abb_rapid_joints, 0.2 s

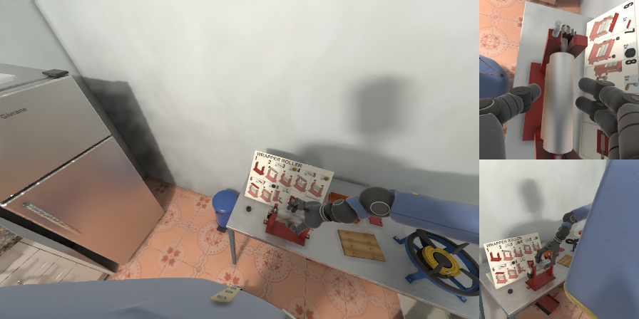R joints 80 51 -109 131 -38 -21 149, 547 -60 155, 16 51 -84, 98 4 21, 52, tips 0 -38 176, 15 37 177, -15 36 178. Torso joints 873. Camera 132 24 872, 66 28 -70, 38 -92 -1
MoveAbsJ [79.7,51.3,-108.7,131.1,-38.5,-21.4,148.8], vmax, fine, tool0;
g_MoveTo 51.5;
Set_thumb [0.0,-37.6,176.3];
Set_index [15.2,36.7,177.5];
Set_middle [-15.2,36.2,177.8];
Set_torso [872.8];

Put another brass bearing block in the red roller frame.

MoveAbsJ [81.3,51.7,-107.8,133.0,-40.5,-21.0,151.3], vmax, fine, tool0;
Set_thumb [0.0,-37.1,175.9];
Set_index [15.2,36.7,177.4];
Set_middle [-15.2,36.9,177.7];
